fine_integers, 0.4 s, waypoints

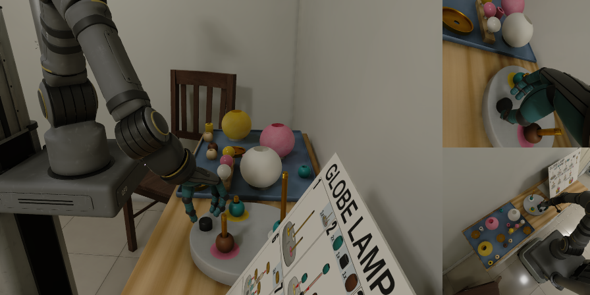R 376 -138 62, 0 0 -100, 76 65 0, 31, tips 12 17 105, 18 61 105, 3 61 105. Base. Camera 479 -659 410, -12 92 -38, 99 12 -3
37613,-13801,6201,-13119,-28508,11,3113,1246,1743,10458,1759,6127,10545,339,6104,10540,0,0,0

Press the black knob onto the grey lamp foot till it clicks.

37676,-13762,5619,-13118,-28508,11,3380,1254,1666,10464,1757,6239,10537,341,6267,10529,4,-7,1
